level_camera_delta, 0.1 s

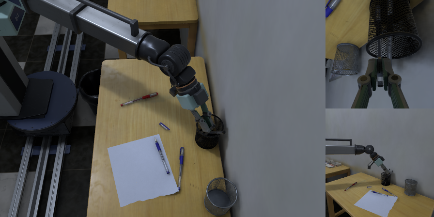R 132 757 449, 45 77 -46, 71 0 70, 8. Base. Camera 880, 0 83 56, 100 1 0

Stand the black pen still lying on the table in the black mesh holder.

R500501500500500500521 B500500500
